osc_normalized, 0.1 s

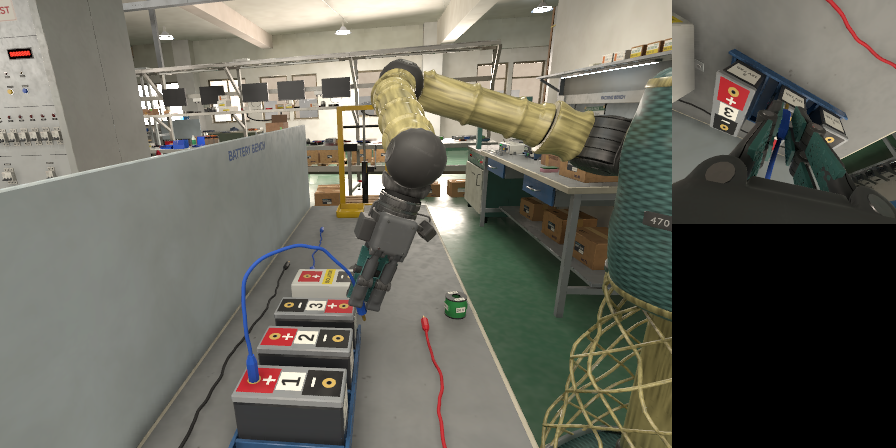R 778 -74 170, 32 -12 -94, 24 97 -4, 15. Base. Camera 993 426 460, -31 -90 -29, -94 33 -4

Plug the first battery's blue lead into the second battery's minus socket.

[0.066, 0.004, 0.016, -0.011, -0.078, -0.018, 0.99, 0.000, 0.000, 0.000]
